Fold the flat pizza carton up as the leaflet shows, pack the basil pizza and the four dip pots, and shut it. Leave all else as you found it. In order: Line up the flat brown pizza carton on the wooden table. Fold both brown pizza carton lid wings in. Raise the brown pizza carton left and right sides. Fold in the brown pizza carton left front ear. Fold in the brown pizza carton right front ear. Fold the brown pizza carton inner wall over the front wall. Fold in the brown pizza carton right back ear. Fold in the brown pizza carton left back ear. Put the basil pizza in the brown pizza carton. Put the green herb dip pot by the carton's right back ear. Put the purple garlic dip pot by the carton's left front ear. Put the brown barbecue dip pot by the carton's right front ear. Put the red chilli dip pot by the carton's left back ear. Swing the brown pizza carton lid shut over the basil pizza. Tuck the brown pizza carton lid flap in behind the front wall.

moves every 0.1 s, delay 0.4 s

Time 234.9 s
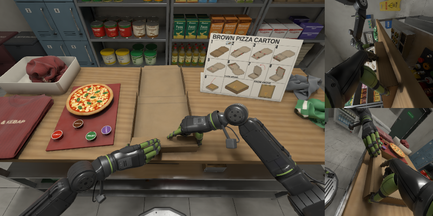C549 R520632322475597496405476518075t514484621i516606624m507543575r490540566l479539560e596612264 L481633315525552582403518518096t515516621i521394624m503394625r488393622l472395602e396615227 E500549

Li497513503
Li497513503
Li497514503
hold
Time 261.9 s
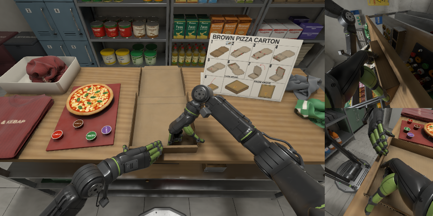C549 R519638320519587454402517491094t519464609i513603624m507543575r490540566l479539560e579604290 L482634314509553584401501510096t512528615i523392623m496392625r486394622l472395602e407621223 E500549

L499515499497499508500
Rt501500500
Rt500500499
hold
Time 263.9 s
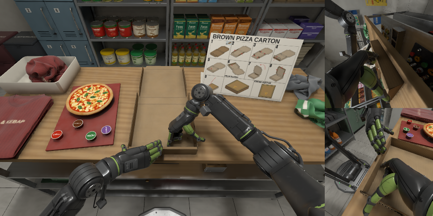C549 R519637320519587454402516491096t523461606i514604624m507543575r490540566l479539560e579603290 L482630312508555583401499510096t512528615i524392623m502393626r488393622l472395602e408622222 E500549

R500496490 L500505503
R500496490 L500504503499499502500
R500495490 L499504503i500503501
R500496489e507497498 L499505504500499503500m502500500
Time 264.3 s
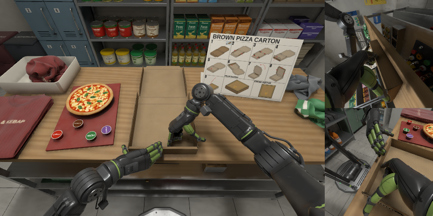C549 R519635319519587454402517492096t523461606i512603624m507543575r490540566l479539560e580603289 L482632313508548587401498511096t512528615i523392623m500393626r487393622l472395602e407621220 E500549

R499499491e507495500 L499507505500498505500i499505502
R499503493e504497501 L499509505500498506500i499508503
R499506494e501500500 L500512505500497507500i499506502
R499509494 L500514505500497508500
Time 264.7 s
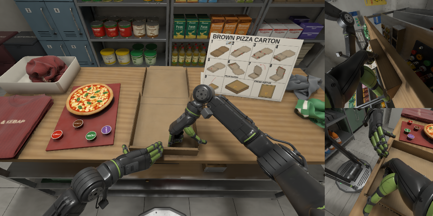C549 R519635316519587455402518493096t523461606i510602624m507543575r490540566l479539560e582603288 L482632313509549587401498512096t512528615i524389622m500392625r487393622l472395602e406620221 E500549

R499510495 L499516505499497509500
R499511495 L499517505499497510500
L499517505
R500505495
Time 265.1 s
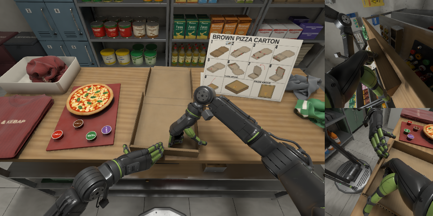C549 R519636317517588455402516494096t523461606i510602624m507543575r490540566l479539560e584602289 L483633313508548587401494512096t512528615i524387621m496393625r486394622l472395602e407621222 E500549

hold
hold
R500502500t492525516i505503499 L498515503
R501500505i505504499 L498515502
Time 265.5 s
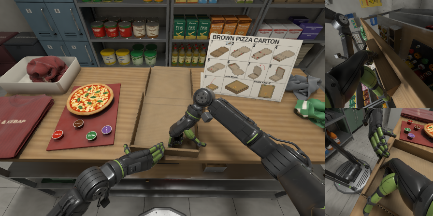C549 R519638317517588455401516494096t523461606i510603624m507543575r490540566l479539560e584603288 L483634314507548588401492512096t512528615i524386621m494393625r484394622l472395602e408622222 E500549

R501497509t495523514i506504500 L498515501
R500496512t493521509i506504499 L498515500
R501489512503498501500t492522508i505504499
R503480512508499500500t490521506i500501500 L497515501
R504474510511500500500t489519504i498499500
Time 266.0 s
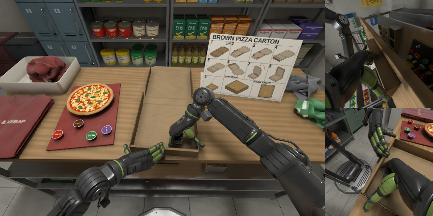C549 R519637318519587454402517492086t523473616i513603624m507543575r490540566l479539560e582602290 L483634314507547588401492512096t512528615i524386621m494393625r484394622l472395602e409622222 E500549

R504473508511501500500t491514503
R502479505510506501500t498499500
R499487503510510503500t503490498i499502499
R496494501509513504500t504489498
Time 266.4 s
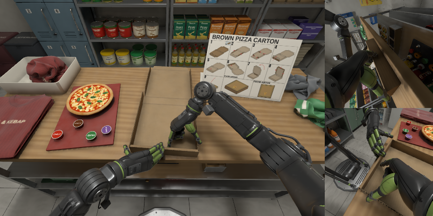C549 R521631322519590461402518493069t516492624i517608623m507543575r490540566l479539560e584599292 L483634313506547588401492511096t512528615i524386621m494393625r484395622l472396602e409622221 E500549

R494496501508515505500t503492498
R493497500507516505500
R493498500508515505500
R493498500508515505500
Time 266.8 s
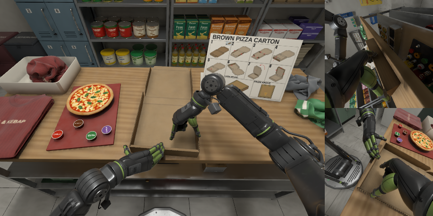C549 R521624324514596474401516506064t513493625i516602625m507543575r490540566l479539560e590598289 L483634313506547588401492510096t512528615i524386621m494393625r484394622l472395602e409622221 E500549

R493497500508515505500
R493497500508516505500
R493498499508516505500
R492498499508515505500
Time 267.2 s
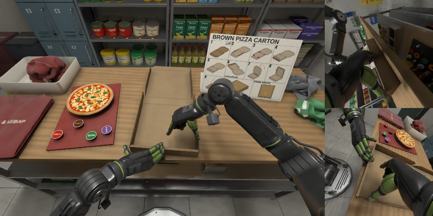C549 R517623324502599484405507529070t515488623i515602625m507543575r490540566l479539560e594602282 L483634313505547588401492510096t512528615i524386621m494393625r484394622l472396602e409622221 E500549

R492498500508515505500
R492498500508516505500
R493498500508515505500
R492498500508515504500
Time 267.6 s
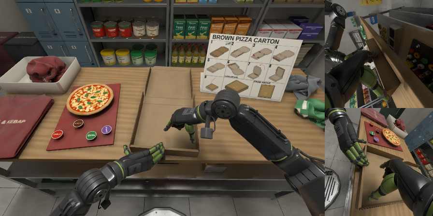C549 R514622324492600497414495551070t515488623i515602625m507543575r490540566l479539560e596606276 L483634313505547588401492510096t512528615i524386621m494393625r484394622l472395602e409622221 E500549

R493498499507514504500
R495499500505509503500
hold
L498515501
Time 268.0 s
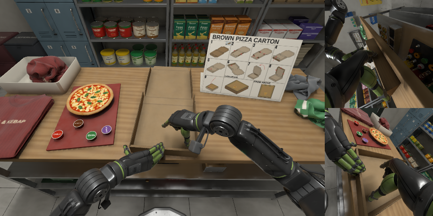C549 R510621324486598511429482568070t515488623i515602625m507543575r490540566l479539560e594612269 L483634314505547588401492510096t512528615i524386621m494393625r484394622l472395602e409622221 E500549

hold
hold
hold
R501501502
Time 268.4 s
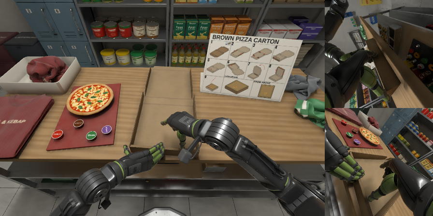C549 R508620324484597519437475574070t515488623i515602625m507543575r490540566l479539560e592615267 L483634314505547588401492510096t512528615i524386621m493393625r484394622l472396602e409622221 E500549

R502502503
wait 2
R500500502
hold
R500502503
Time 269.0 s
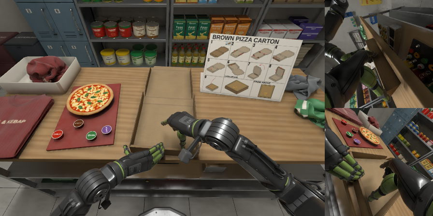C549 R509620324484597519437475574070t515488623i515602625m507543575r490540566l479539560e592614267 L483634313505547588401492510096t512528615i524386621m493393625r484394622l472396602e409622221 E500549

R500508505
R500513506499501500500
R501513504
R501511502
R501510502
R501514501
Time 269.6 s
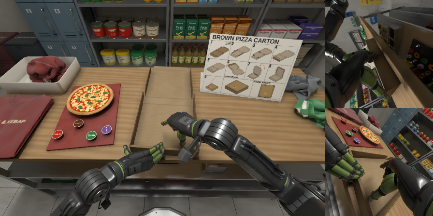C549 R509623325484597519437476574070t515488623i515602625m507543575r490540566l479539560e592615266 L483634313505547588401492510096t512528615i524386621m493393625r484394622l472395602e409622221 E500549

R501518501
R502520501t502501501
R503520501
Rt503503501
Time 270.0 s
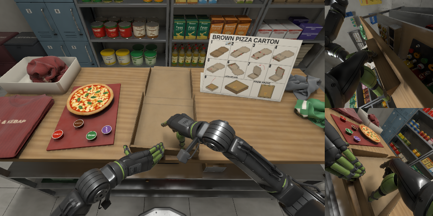C549 R508625326485597518437476574071t514487623i515602625m507543575r490540566l479539560e592615265 L483634314505547588401492510096t512528615i524386621m494393625r484394622l472395602e410622221 E500549

hold
hold
Rt503504502
hold
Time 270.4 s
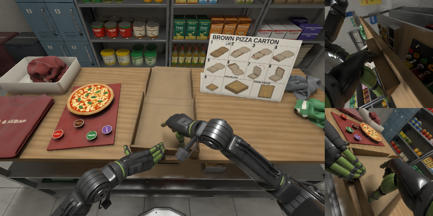C549 R509626326487598516437479575072t514486622i515602625m507543575r490540566l479539560e591615267 L483634314505547588401492510096t512528615i524386620m493392625r484394622l472395602e410622221 E500549

Rt503505502
Rt503505502
R502514500 L497510501
R502509500 L497506500498499506500
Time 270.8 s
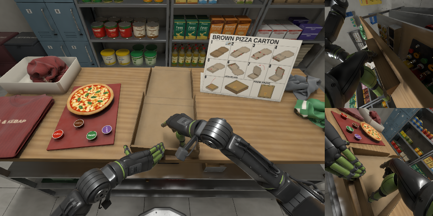C549 R509626326487598516437480575071t514486622i515602625m507543575r490540566l479539560e591615267 L483634314505547588401492510096t512528615i524386620m493392625r484394622l472395602e410622221 E500549

R502504500t503505502 L497503498498500504500
R501499500 L497499497498500503500i498508503
R500495500 L497496496499500502500i497506503e503501497
R499491500t500504501 L498494495499500501500i497504502e503501497
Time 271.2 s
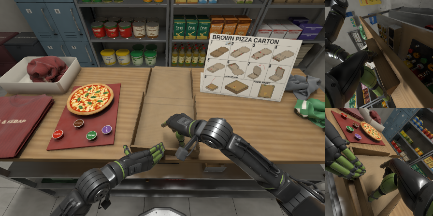C549 R509626326487598515437480575071t515487623i515602625m507543575r490540566l479539560e591615267 L483634313504548588401491510096t512528615i525386621m494391625r484393622l472395602e410622221 E500549

R499487500t498499500 L499491495499500500500i496502501m504502500e500499499
R500486500t498497499 L499490496500500499500i497500500e499498500
R500491500t498496499 L499493498i500503501m501500500e499499499
hold
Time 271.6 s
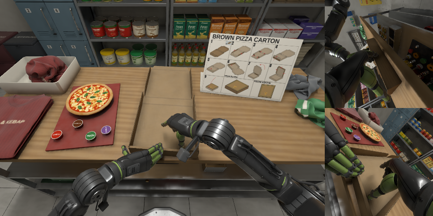C549 R509624325485597517437477575066t518492624i515602625m507543575r490540566l479539560e591615265 L482631311504549587401492510096t512528615i525390623m499392626r487394622l472395602e410622219 E500549

L500499500t501498502
Lt501496503
Lt501496503
Lt500499501
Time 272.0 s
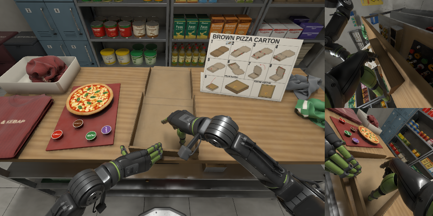C549 R509620325485597518438476574069t516488623i515602625m507543575r490540566l479539560e591614267 L482629310505549587401493510096t512528615i523394624m502393626r488393622l472395602e409622219 E500549

R500500499
R499499498 L500500501t500503499
hold
L500500500
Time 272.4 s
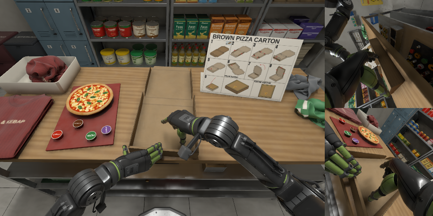C549 R509620325484597518438476574070t515488623i515602625m507543575r490540566l479539560e591614267 L482629310505549587401493510096t514519621i523394624m502393626r488393622l472395602e409622219 E500549

hold
hold
hold
hold
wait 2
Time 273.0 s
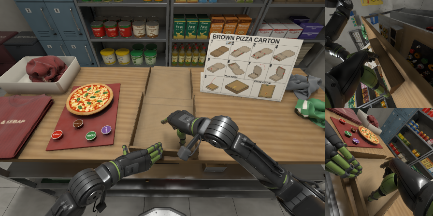C549 R508620325484597518438476574070t515488623i515602625m507543575r490540566l479539560e591614267 L482629311505549587401493510096t514522619i523394624m502393626r488393622l472395602e409622219 E500549

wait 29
R501490507t500516501i500488500 L500487498499499500500t501479505i498516501m502513500r500512500l500509505
R502483514500501500500 L501479498498499499500
R502487511t500514501i500489500 L501484499t501477504i498514501r500512500
R501495504i500497500m500500499 Lt500492501i499504500m500504500l500505502
Rt500514500i500487500m500500497r500500497l500501498 Lt500495500m500505500r500505500l500504502
Rt500501500i500499500m500501500r500501500l500501500 Lt500497500r500504500
Lm500505500l500503501
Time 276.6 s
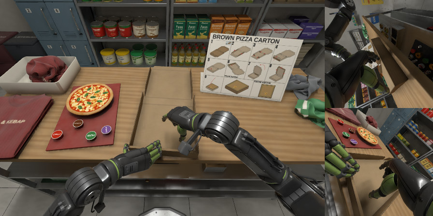C549 R509616328485597518438476575050t515502624i515590625m507543575r490540566l479539560e590612271 L482624310505551586401494509082t515504624i522409625m504404626r488404622l472403606e410623221 E500549

Rm500500502r500500501l500500501 Lt500496500i500503500m500501500
Lt500499500i500501500m500501500
Lt500501500i500499500
Lt500504500i499494500m500510497r500504499l501501501
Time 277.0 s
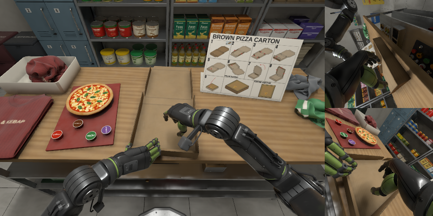C549 R509615329485597518438476575039t515510625i515584626m507544573r490540565l479539559e590612271 L482623310505551586401494509070t515496624i521412626m504410626r488410622l472408608e410623221 E500549

Lt500510500i497489500m500528486r500523493l502512502
Lt500512500i495488500m502542463r501545472l505539495
Lt500511500i495490499m502533456r502542454l507551470
R500499500 Lt500509498i497494498m502517469r502524454l504535451
Li499496499r501506472
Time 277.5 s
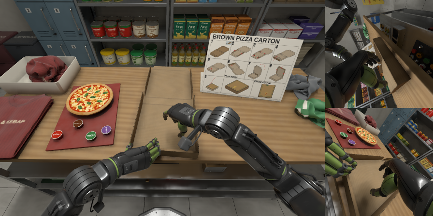C549 R509615329485597518438476575046t515505625i515588625m507543575r490540566l478539559e590612271 L482623310505551586401494509068t515496625i520409626m504417624r488413621l472410609e410623221 E500549

Lm500501494l499498479
Lm500500495
R501500501500501500500 L501499500499499500500t500490501i500506501r500500499l501500496
R507501510498505499500 L505499505494495498500t500483502i500516502
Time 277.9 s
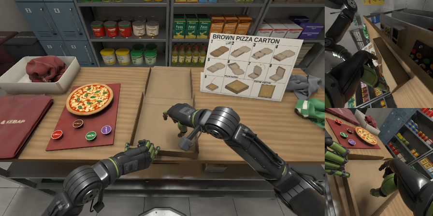C549 R509615329485597518438476575046t515505625i515588625m507543575r490540566l478539559e590612271 L482623310505551586401494509068t515510624i515398625m506456580r490460572l479463572e410623221 E500549

R514502519497509499500 L509498511489491495500t500489502i500512502
R518503523497511499500 L511497514486489494500t500491501i500509501m500500499r500499499l500500499
R518503524497511499500 L511497514485489494500t500496500i500502500m501500500l501500500
R517503524497511499500 L511498513485489494500t500498499i500501499m501500500l500500501e529508531
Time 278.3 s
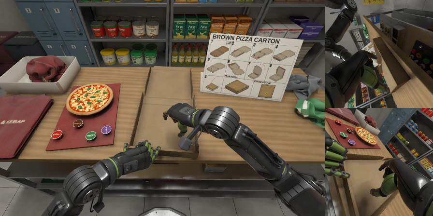C549 R509616329485597518439477576046t515505625i515588625m507543575r490540566l478539559e590612272 L482623310503552585400494508064t515507624i515399625m506457575r490460567l479461560e414624223 E500549

R517503524496512498500 L510498513485489494500t500499499i500500499m500500501l500500501e517503537
R516502523496512498500 L510497513485489494500t500496500i500503500m499500500l499500500e509499540
R516502523497511499500 L510497513485489494500t500484500i500514500m500500497r500500498l500500498e506496541
R517503523497511499500 L509498514485489494500t500501500i500501500m500500499r500500501l501500500e503494540
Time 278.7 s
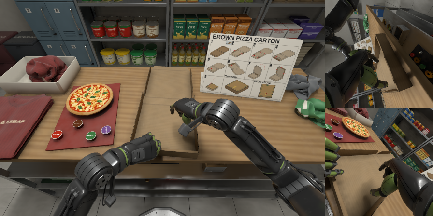C549 R517617339489598515452481585046t515505625i515588625m507543575r490540566l478539559e589611274 L486623316496569573400503492046t515495625i515411626m506457574r490459566l479461559e428630233 E500549

R518503523497512498500 L509498513485489494500t500504500l501500500e502492538
R517502523497512498500 L509497513485489494500m500500502r500500501e502490536
R516502523497511499500 L509497513485489494500e501489535
R517502523497511499500 L509498513486489494500e500488533
